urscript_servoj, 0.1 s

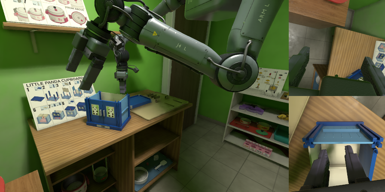R joints 47 55 -82 102 -66 -27 145, 367 -298 228, 0 1 -100, 29 96 0, 30. L joints 7 2 -21 114 20 -90 36, 523 127 409, 49 -11 -86, 47 -80 37, 94. Torso joints 755. Base. Camera 424 587 500, -20 -92 -33, -98 21 2
servoj([0.8250, 0.9681, -1.4257, 1.7717, -1.1490, -0.4791, 2.5339]) # right
rq_move(174) # right
servoj([0.1280, 0.0390, -0.3598, 1.9937, 0.3516, -1.5756, 0.6337]) # left
rq_move(0) # left
set_torso([0.755])
set_base([0.000, 0.000, 0.0000])

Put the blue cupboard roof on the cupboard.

servoj([0.7712, 1.1222, -1.4464, 1.8798, -1.0636, -0.4748, 2.3280]) # right
rq_move(191) # right
servoj([0.1292, 0.0412, -0.3623, 1.9939, 0.3524, -1.5759, 0.6364]) # left
